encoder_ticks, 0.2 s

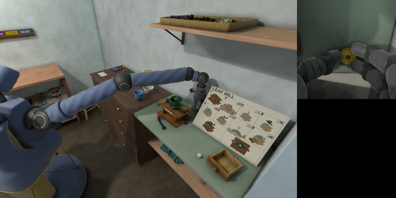R joints -31 123 -48 31 -38 80 117, 372 -1234 31, 2 -7 -100, 73 -68 6, 13, tips 0 -19 175, 15 16 177, -15 17 178. Torso joints 272. Base. Camera -509 -1015 699, 82 14 -56, 16 -99 -2
1692,3444,1503,2402,1616,2959,3377,13,0,-19,175,15,16,177,-15,17,178,272,0,0,2048

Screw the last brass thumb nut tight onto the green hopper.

1729,3487,1492,2455,1580,2947,3361,0,0,10,161,15,-6,167,-15,-8,167,273,0,0,2048
